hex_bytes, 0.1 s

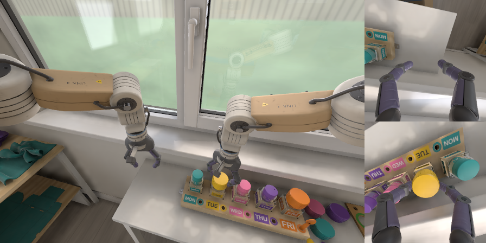R 145 512 308, 0 100 0, -78 0 62, 51, tips 0 -33 146, 0 34 146. L -138 463 335, 0 100 0, -100 0 4, 54, tips 0 35 146, 0 -35 147. Base. Camera 645, 0 61 79, 100 0 0

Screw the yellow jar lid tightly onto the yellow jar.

800800800800800800B738007DC81280082881480080080080080080093A800800800800800800800800800
